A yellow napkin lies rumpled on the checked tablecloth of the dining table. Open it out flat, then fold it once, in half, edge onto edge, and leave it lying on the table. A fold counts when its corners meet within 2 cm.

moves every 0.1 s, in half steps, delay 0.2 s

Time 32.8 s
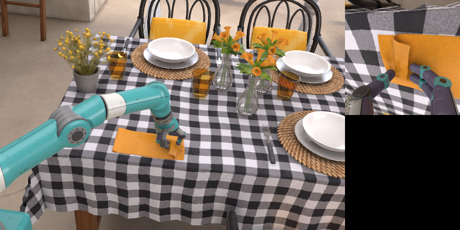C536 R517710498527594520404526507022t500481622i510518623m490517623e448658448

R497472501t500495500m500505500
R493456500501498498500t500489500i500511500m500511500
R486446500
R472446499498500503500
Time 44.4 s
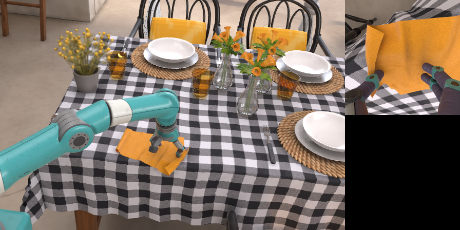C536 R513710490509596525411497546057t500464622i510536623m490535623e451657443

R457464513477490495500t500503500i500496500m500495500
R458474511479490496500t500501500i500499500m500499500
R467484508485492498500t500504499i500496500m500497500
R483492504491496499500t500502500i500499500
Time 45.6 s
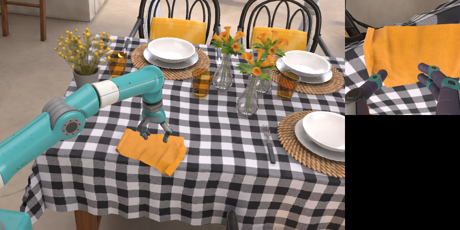C536 R503700493511599508409506540061t500462622i510537623m490537623e445651448

R493516507500510504500t500490500
R493514507500508504500
R493512507500508504500
R492512505502508504500
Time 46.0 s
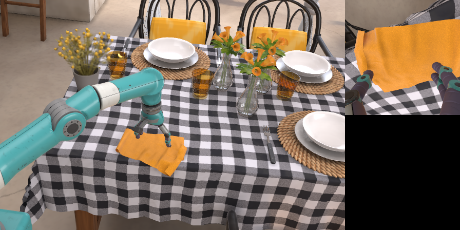C536 R501703494508599508411503546094t500445622i510553623m490554623e445653449

R494510506501506503500
R495508504500506504500
R497510505501506503500
R496508502501504503500
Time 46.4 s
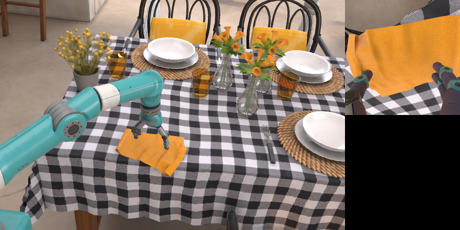C536 R500706496505600508414500550096t500444623i510554623m490554623e446656450

R496506502501504503500
R498506503
hold
R499502502
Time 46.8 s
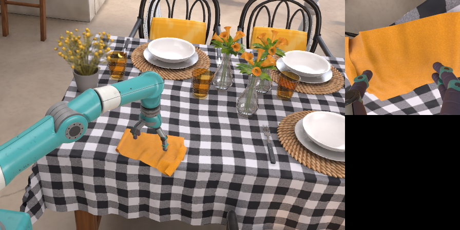C536 R499707496504600508415499553096t500444623i510554623m490554623e446656451

R500510500
R500520500500502500500
R498522499
R500518500
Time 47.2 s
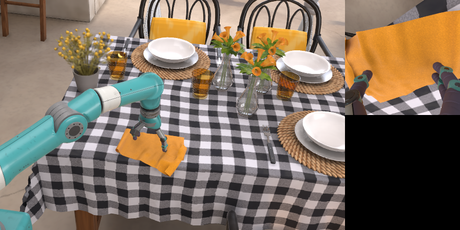C536 R499709497504600508415499553096t500444623i510554623m490554623e446656451

R500512500
R500508500500498500500i500501500
R496502502500496500500
R493500507500492500500t500499500i500502500m500501500
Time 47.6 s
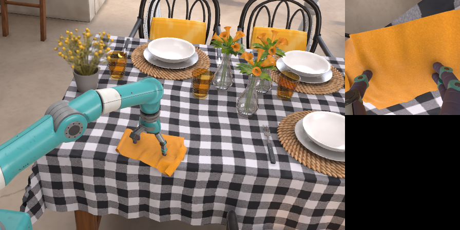C536 R499712496504600508416499554096t500444622i510554623m490554623e445656451

R488500511500488500500
R484502514500484500500m500502500
R484500514500482500500i500501500
R484500514500482500500t500499500i500502500
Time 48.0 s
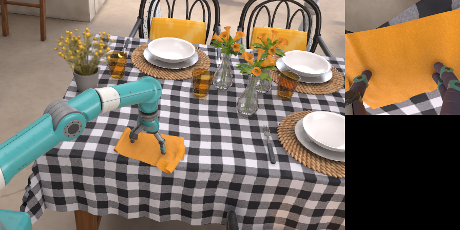C536 R497712498503600508412499548098t500443622i510555623m490555623e445655451

R484500514500482500500
R485500512500482500500i500502500m500501500
R487500513500482500500
R487500513500482500500
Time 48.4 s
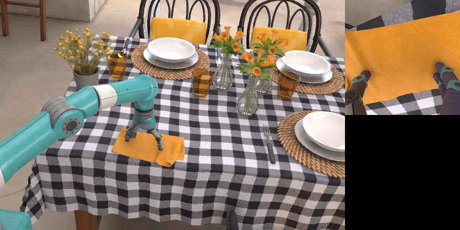C536 R493712501502600509406499534101t500442622i510557623m490557623e443654453

R491502511500486500500
R493500507500490500500i500499500
R498492503
R499482502t500505500i500496500m500496500
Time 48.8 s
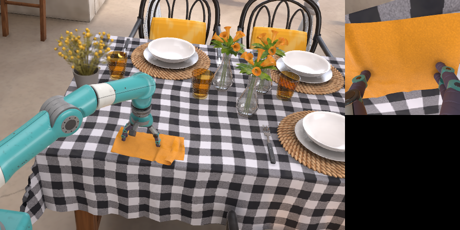C536 R491713503501600509403499525102t500442622i510558623m490558623e442654454

R503466499t500512500i500488500m500488500
R506454499504504500500
R520462498512510500500t500509500i500489500m500489500
R532474499519518500500t500505500i500489500m500489500
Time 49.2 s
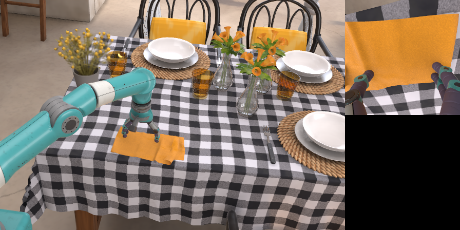C536 R491706504501600510403499524083t500451622i510548623m490548623e442655454

R540484497523522500500t500505500i500489500m500489500
R540488497525522502500t500505500i500489500m500489500
R534492498521518501500t500507500i500488500m500488500
R524496499514514500500t500508500i500488500m500488500
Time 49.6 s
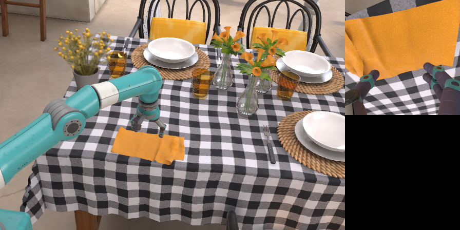C536 R498702503503597523407494535067t500456622i510537623m490538623e445654450

R513498499t500509500i500489500m500489500
R504498500503502499500t500508500i500495500m500495500
Rt500510500i500496500m500495500
Rt500503500m500498500
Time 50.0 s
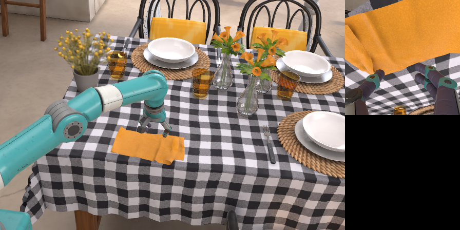C536 R502701503505595531410491542045t500465623i510525623m490525624e446653447

Rt500504499i500494499m500494499
Rt500504500i500499500m500499500
Rt500510500i500496500m500496500
R504502500503500499500t500512500i500489500m500489500
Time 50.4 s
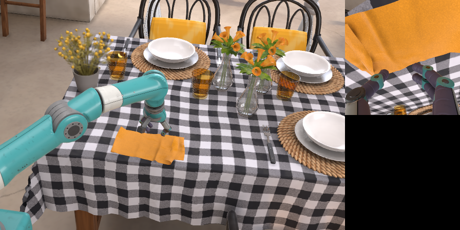C536 R502701503505595531410491542035t500472622i510521623m490521623e447653447

R511504502506502499500t500512500i500488500m500488500
R515506502507504500500t500511500i500494500m500494500
R518508504508504498500t500505500i500495500m500495500
R520508506508504498500t500501500i500499500m500498500
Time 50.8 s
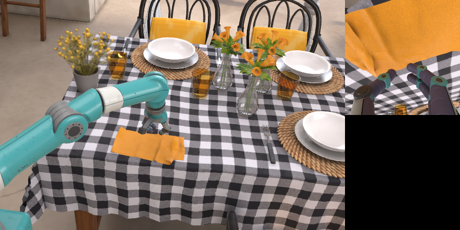C536 R504702504505594534410490543013t500484622i510512623m490512623e447653447

R518506504508506498500t500503498i500495498m500495498
R521508504511506497500t500501500i500499500m500499500
R521508504511504497500t500504499i500497499m500497499
R521508504510504499500t500506498i500496499m500496499
